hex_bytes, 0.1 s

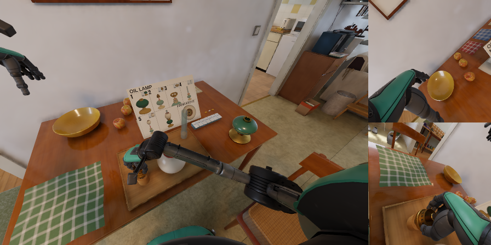R -178 502 245, 0 100 0, -94 0 35, 40, tips 16 19 124, 21 73 125, 3 75 126, -12 68 122, -28 70 109. L -532 227 425, 0 100 0, 34 0 -94, 96, tips 15 12 123, 21 -106 124, 4 -106 125, -13 -107 122, -28 -104 102. Base. Head -15 41. Camera 627, 1 70 72, 100 -1 0

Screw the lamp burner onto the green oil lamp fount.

7F07F474E800800800C128008008008008008008008008007FF7E87FA800800800800800800800800800000800800800800800800800800800800800800800800800800800800800800
